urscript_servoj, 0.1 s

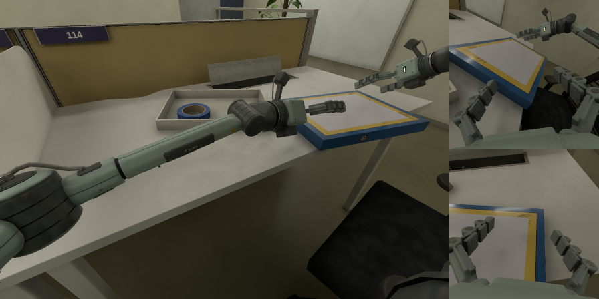R joints 90 92 -84 48 -59 56 -33, 508 -836 75, 77 -8 -63, -26 -95 -19, 116. L joints 74 -16 -83 75 -116 20 43, 437 -479 89, 6 -97 -22, -80 -18 57, 116. Torso joints 193. Camera 144 -42 318, 71 -39 -59, -48 -88 0
servoj([1.5750, 1.6007, -1.4693, 0.8387, -1.0282, 0.9692, -0.5764]) # right
rq_move(0) # right
servoj([1.2831, -0.2837, -1.4470, 1.3038, -2.0200, 0.3467, 0.7536]) # left
rq_move(1) # left
set_torso([0.193])

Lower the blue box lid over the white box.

servoj([1.5727, 1.5782, -1.4680, 0.7692, -0.9833, 0.9941, -0.6507]) # right
servoj([1.2892, -0.2954, -1.4648, 1.2758, -1.9610, 0.3074, 0.6998]) # left
rq_move(0) # left
